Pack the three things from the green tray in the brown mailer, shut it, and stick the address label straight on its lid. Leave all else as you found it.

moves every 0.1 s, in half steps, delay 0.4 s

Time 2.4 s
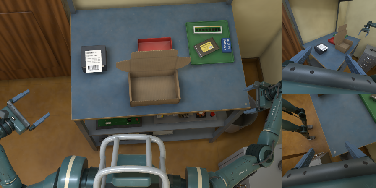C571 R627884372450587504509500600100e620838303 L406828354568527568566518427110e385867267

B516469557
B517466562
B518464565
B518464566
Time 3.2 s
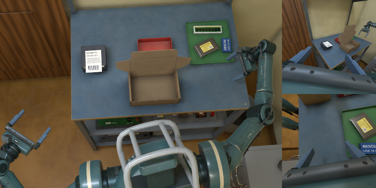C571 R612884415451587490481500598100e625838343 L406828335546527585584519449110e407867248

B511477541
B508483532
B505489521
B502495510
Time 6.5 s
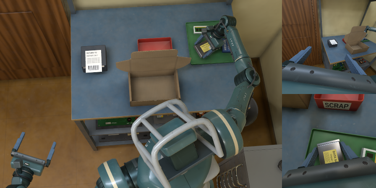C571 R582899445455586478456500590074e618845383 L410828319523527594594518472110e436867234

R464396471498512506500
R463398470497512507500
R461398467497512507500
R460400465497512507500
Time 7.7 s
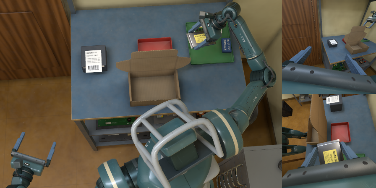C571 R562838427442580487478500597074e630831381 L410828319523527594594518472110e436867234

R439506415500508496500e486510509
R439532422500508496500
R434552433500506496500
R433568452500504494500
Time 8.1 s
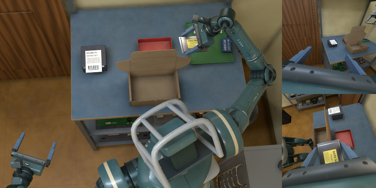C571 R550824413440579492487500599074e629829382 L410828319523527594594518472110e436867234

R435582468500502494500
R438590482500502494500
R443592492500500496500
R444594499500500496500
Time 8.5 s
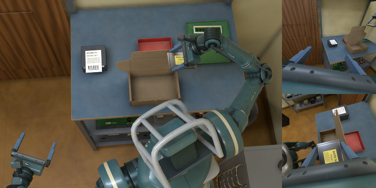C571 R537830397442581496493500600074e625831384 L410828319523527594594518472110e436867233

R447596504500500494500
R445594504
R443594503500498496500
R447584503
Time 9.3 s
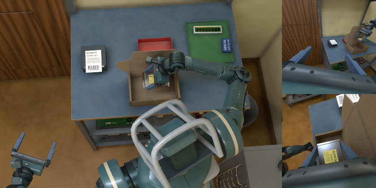C571 R512868393449586496494501600074e609849386 L410828319523527594594518472110e436867233

hold
hold
hold
R498520499
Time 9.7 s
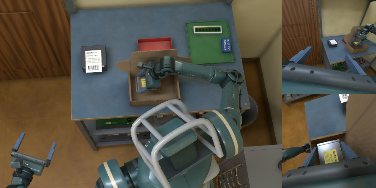C571 R505878393450586496494500600074e604854386 L410828319523527594594518472110e436867233

R497546497
R495570496
R495580496
R497574497
R499560497
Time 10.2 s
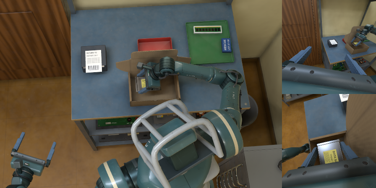C571 R505881393450586497493500600074e604854385 L410828319523527594594518472110e436867234

R501542498
R500528500
R500514500
R500504500
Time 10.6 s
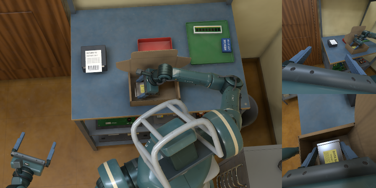C571 R504896392450586496493500600074e605860381 L410828319523527594594518472110e436867233

hold
hold
R500500500500500500514
hold
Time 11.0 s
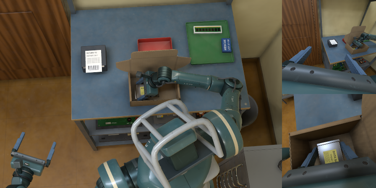C571 R504902392450586497493500600074e605862380 L410828319523527594594518472110e436867234

hold
hold
R500486500
R500462500
R502432501500502500500
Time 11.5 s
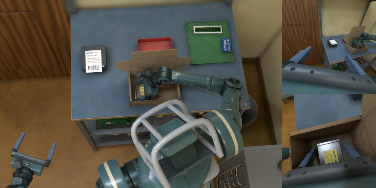C571 R504902392450586497493500600088e605862380 L410828319523527594594518472110e436867234

R506408500500504500500
R509392499500508500500
R512388498500510500500
R512388496499512497500
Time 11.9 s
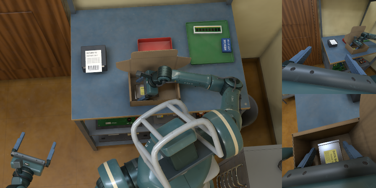C571 R504898392450586497493500600088e605861380 L410828319523527594594518472110e436867234

R516390498499514497500
R519390497500518500500
R523390496500520500500
R525390497500520500500
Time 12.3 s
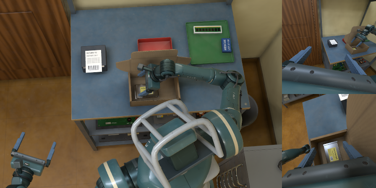C571 R506877392450586499499500600088e604854385 L410828319523527594594518472110e436867234

R525392502500520500500
R532396513499520502493
R540402529500516504500e524434510
R547416549503508510493e548446498
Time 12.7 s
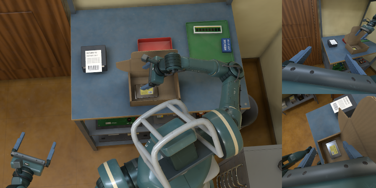C571 R510854391450587506511500599088e602844391 L410828319523527594594518472110e436867234

R552436568503498514500e557472486
R553462584504490517493
R551484594505484519500
R547502597504480521493
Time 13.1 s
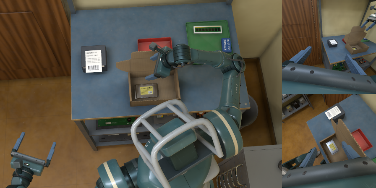C571 R516831394450586512525500597081e602831395 L410828319523527594594518472110e436867234

R547514597503478520500
R549524593503480519493
R554532591502486516500
R559540584503494514493
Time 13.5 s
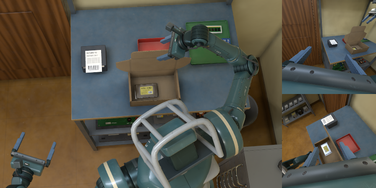C571 R527822410440579512519500598068e614829391 L410828319523527594594518472110e436867234

R563546579502500512500
R565552574501508509493
R567558570501514507500
R572564563502520505493
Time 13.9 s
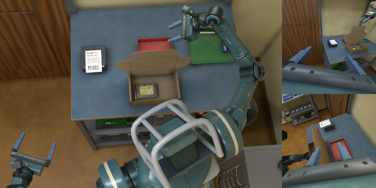C571 R538826429428570503505501600054e620834387 L410828319523527594594518472110e436867234

R574568558501524503500
R578570553500528500493
R578574548499532497500
R579576545499536497495
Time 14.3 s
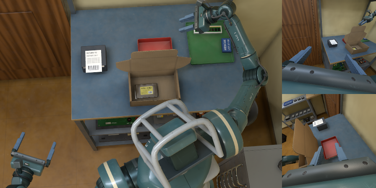C571 R552837445423564507510501600040e625837383 L410828319523527594594518472110e436867234

R578578542499538497500
R576580541500538496500
R574580541500538496500
R571584544497538497500
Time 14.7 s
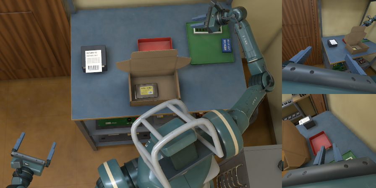C571 R568851456426563522529501596025e631840377 L410828319523527594594518472110e436867234

R566586546497538497500
R549582545499530497500
R525568540499520497500
R506546528500512500500
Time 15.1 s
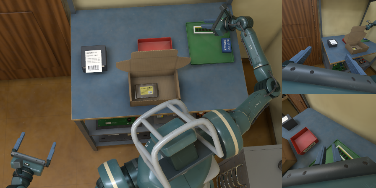C571 R584868465436565540553500585020e637841370 L410828319523527594594518472110e436867234

R499520513500506500500
hold
R500498500
hold
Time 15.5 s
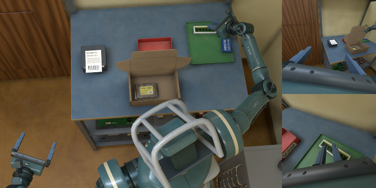C571 R594885474447567552570500571020e634846371 L410828319523527594594518472110e436867234

R497510501
R496528505
R495540507
R496540505
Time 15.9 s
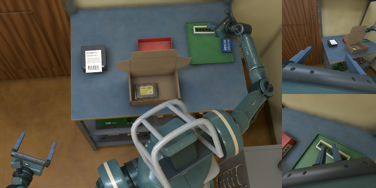C571 R594887476448567554572500569020e632847372 L410828319523527594594518472110e436867234

R499534504
R499528502
R500518500
hold
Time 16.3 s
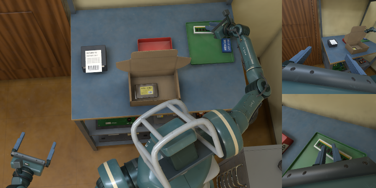C571 R594893477448567553572500569020e630850373 L410828319523527594594518472110e436867233

R501506498
hold
hold
R496506490
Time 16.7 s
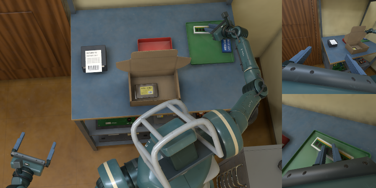C571 R593897477448566554572500569020e627852373 L410828319523527594594518472110e436867234

R489504478
R486504471
R485504468e522502477
R487504467
R490504466
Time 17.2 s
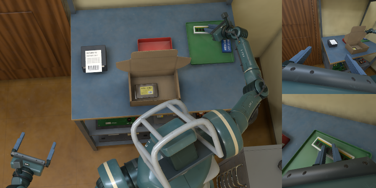C571 R593897476448566554572500569020e628852373 L410828319523527594594518472110e436867234

R494504465
R497504464
R500502463
R500502463
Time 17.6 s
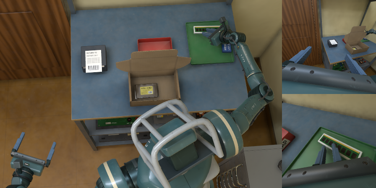C571 R590897470448566554572500569020e633852368 L410828319523527594594518472110e436867234

R502502464
R501502466
R503502467
R501502470
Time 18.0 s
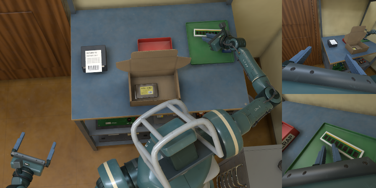C571 R589897463448567554572500569020e639849363 L410828319523527594594518472110e436867234

R501498481
R499490493498498499540
R500476500498492499540
R500464500497482497540
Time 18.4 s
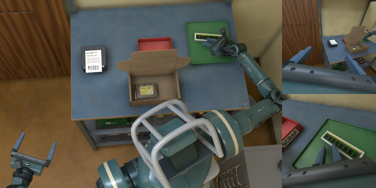C571 R590897456448567554572500569020e644844359 L410828319523527594594518472110e436867233

R503468499494474493534
R503476499494468493500
R501484498495464491500
R501486498495462491500
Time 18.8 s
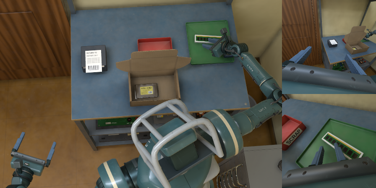C571 R590894454447567551569500572039e646841358 L410828319523527594594518472110e436867233

R501488498495462491500
R501492498496462490500
R503492499496464488500
R503492499497464490500
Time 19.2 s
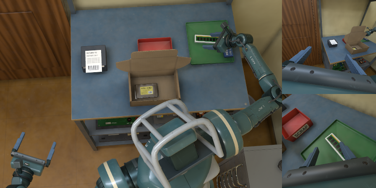C571 R590889454441572535550500586068e643842362 L410828319523527594594518472110e436867234

R504494500497464490500
R504496500497464490500
R504496500499470491500
R503496499500478494500
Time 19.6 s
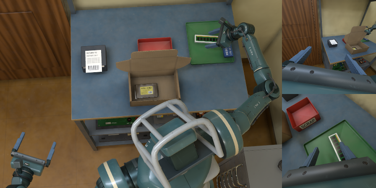C571 R591887453439577516526500597068e636844369 L410828319523527594594518472110e436867233

R503498499500488496500
hold
hold
R485516516500504494500
